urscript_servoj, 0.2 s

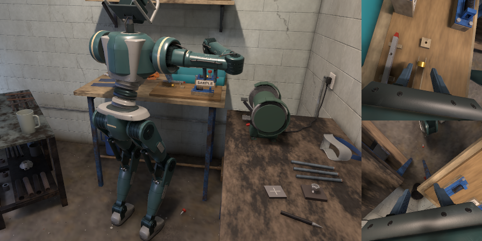R joints 74 81 -64 132 -91 95 -121, 344 -320 995, 12 -2 -99, 16 99 0, 60. L joints 48 24 -46 95 -119 87 -20, 504 53 896, 15 -42 -90, -94 -34 0, 47. Torso joints 390. Base. Camera -1084 -929 1424, 79 45 -41, 50 -87 2
servoj([1.2847, 1.4180, -1.1210, 2.3057, -1.5968, 1.6575, -2.1105]) # right
rq_move(115) # right
servoj([0.8405, 0.4208, -0.8115, 1.6656, -2.0742, 1.5215, -0.3495]) # left
rq_move(147) # left
set_torso([0.390])
set_base([0.000, 0.000, 0.0000])

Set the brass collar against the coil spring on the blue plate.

servoj([0.8217, 0.3983, -0.8324, 1.6187, -2.0954, 1.4725, -0.3715]) # left
